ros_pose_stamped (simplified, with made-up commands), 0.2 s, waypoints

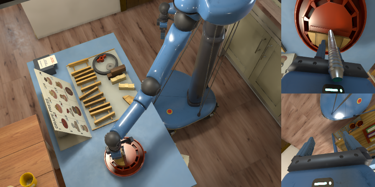R 176 -215 809, 0 0 -100, 0 100 0, 94. L 396 725 859, 0 0 -100, -29 96 0, 21. Base. Camera 207 1213 2355, 5 -51 -86, -100 -7 -2
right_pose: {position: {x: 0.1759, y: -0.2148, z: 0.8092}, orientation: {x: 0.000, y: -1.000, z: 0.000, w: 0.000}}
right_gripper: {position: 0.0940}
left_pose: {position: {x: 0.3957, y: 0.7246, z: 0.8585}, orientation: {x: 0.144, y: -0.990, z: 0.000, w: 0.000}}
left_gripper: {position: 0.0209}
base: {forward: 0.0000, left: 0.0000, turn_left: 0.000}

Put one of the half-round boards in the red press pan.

right_pose: {position: {x: 0.1761, y: -0.2148, z: 0.8091}, orientation: {x: 0.000, y: -1.000, z: 0.000, w: 0.000}}
left_pose: {position: {x: 0.3959, y: 0.7244, z: 0.8572}, orientation: {x: 0.144, y: -0.990, z: 0.000, w: 0.001}}
left_gripper: {position: 0.0359}
base: {forward: -0.0001, left: 0.0000, turn_left: 0.000}
